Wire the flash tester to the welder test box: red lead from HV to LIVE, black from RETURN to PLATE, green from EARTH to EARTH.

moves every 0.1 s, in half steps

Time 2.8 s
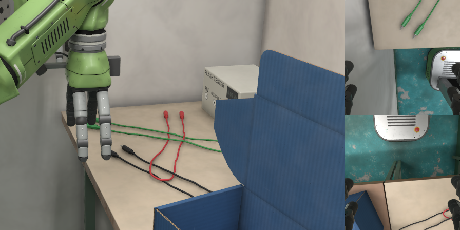C522 R471599471500600500470500596126t518426647i518574647m482574647r482426647e432564411 L437599596500600500530500404126t518574647i518426647m482426647r482574647e410559528

R498500496 L498498496
B499502496
R499498498 B498507487
B496514473
B495521459
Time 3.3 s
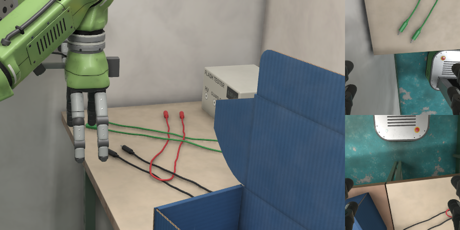C522 R470599470500600500475500597126t518426647i518574647m482574647r482426647e429564412 L443599596500600500525500403126t518574647i518426647m482426647r482574647e412559529

B493527447
B492532438
B491536430
B491539424
R499500498 B491541421
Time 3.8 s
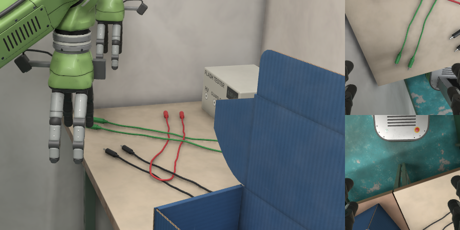C522 R465599468500600500497500600126t518426647i518574647m482574647r482426647e412564420 L466599598500600500503500400126t518574647i518426647m482426647r482574647e422559539

B491540422
B491539424
B491536429
B492533437
B493528447
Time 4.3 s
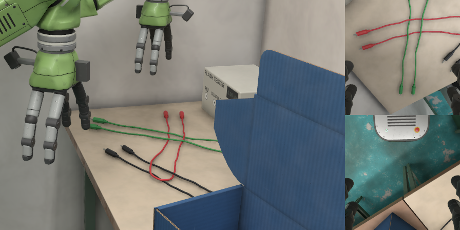C522 R459599468500600500525500597126t518426647i518574647m482574647r482426647e395564435 L496599592500600500475500403126t518574647i518426647m482426647r482574647e436559546

B495521458
B496514470
B498507484
hold
hold
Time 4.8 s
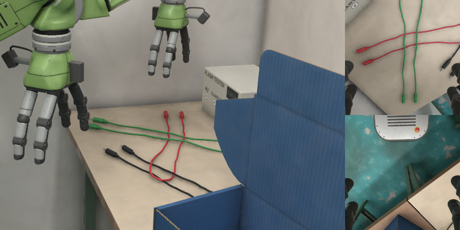C522 R457599467500600500532500595126t518426647i518574647m482574647r482426647e390564441 L503599588500600500468500405126t518574647i518426647m482426647r482574647e441559548

hold
hold
hold
hold
hold
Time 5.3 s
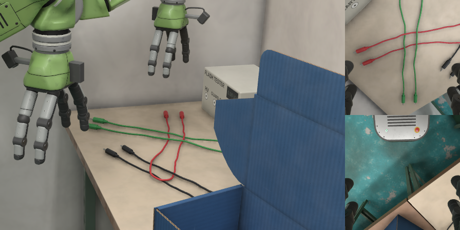C522 R458599467500600500532500595126t518426647i518574647m482574647r482426647e391564441 L503599588500600500468500405126t518574647i518426647m482426647r482574647e442559548

hold
hold
hold
hold
hold
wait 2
